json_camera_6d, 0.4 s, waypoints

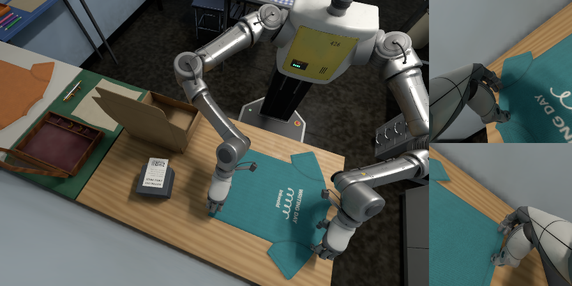R 25 211 756, -1 43 90, -38 84 -40, 56, tips 13 15 134, 25 87 135, 6 87 135, -11 87 131. L 369 337 701, -1 43 90, 36 -84 40, 55, tips 13 -15 134, 25 -86 135, 6 -87 135, -11 -88 131. Base. Camera 812, 1 -43 -90
{"right": {"position": [0.025, 0.211, 0.756], "rotation": [0.927, 0.342, -0.155, -0.375, 0.837, -0.398], "gripper": 0.056, "thumb": [0.013, 0.015, 0.134], "index": [0.025, 0.087, 0.135], "middle": [0.006, 0.087, 0.135], "ring": [-0.011, 0.087, 0.131]}, "left": {"position": [0.369, 0.337, 0.701], "rotation": [-0.932, -0.332, 0.144, 0.361, -0.842, 0.401], "gripper": 0.055, "thumb": [0.013, -0.015, 0.134], "index": [0.025, -0.086, 0.135], "middle": [0.006, -0.087, 0.135], "ring": [-0.011, -0.088, 0.131]}, "base": [0.000, 0.000, 0.000]}

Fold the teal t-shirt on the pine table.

{"right": {"position": [0.024, 0.220, 0.773], "rotation": [0.930, 0.336, -0.148, -0.367, 0.835, -0.411], "gripper": 0.055, "thumb": [0.013, 0.015, 0.134], "index": [0.025, 0.087, 0.135], "middle": [0.006, 0.087, 0.135], "ring": [-0.011, 0.087, 0.131]}, "left": {"position": [0.368, 0.346, 0.719], "rotation": [-0.929, -0.338, 0.151, 0.370, -0.831, 0.415], "gripper": 0.055, "thumb": [0.013, -0.015, 0.134], "index": [0.025, -0.086, 0.135], "middle": [0.006, -0.087, 0.135], "ring": [-0.011, -0.087, 0.131]}, "base": [0.000, 0.000, 0.000]}
